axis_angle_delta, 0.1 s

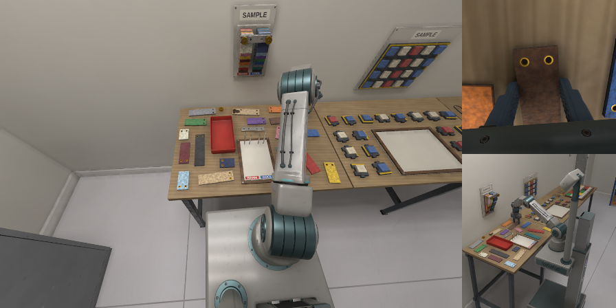R 664 -276 13, 0 -10 -100, -100 -3 0, 47. Base. Head -5 56. Camera -6 144 695, 56 -5 -83, -9 -100 0

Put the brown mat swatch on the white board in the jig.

position: 0.0 0.0 0.8; rotation: -0.37 -0.91 0.18 0.1; gripper: 3.7
base: 0.0 0.0 0.0
